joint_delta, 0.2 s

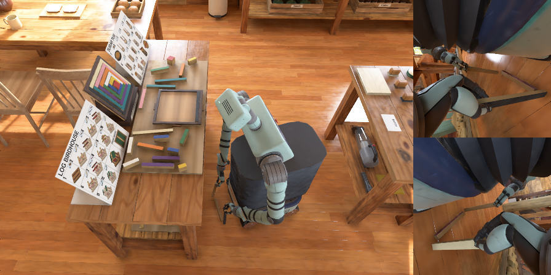R joints 24 30 -60 68 3 5 -30, 312 -113 207, 42 4 -90, -1 100 4, 0, tips 10 34 103, 17 37 102, 1 52 106. L joints 21 26 -54 65 -3 9 -43, 321 106 209, 57 -4 -82, 10 100 2, 7, tips 12 -29 104, 18 -49 105, 3 -49 105. Torso joints 19. Base. Camera 637 794 2048, -16 -58 -80, -96 27 -1

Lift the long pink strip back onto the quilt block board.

R509481497461495520494500t504520491i499493496m503485492 L503494500487498506498493t502478491i499514494m501509496 B500500500
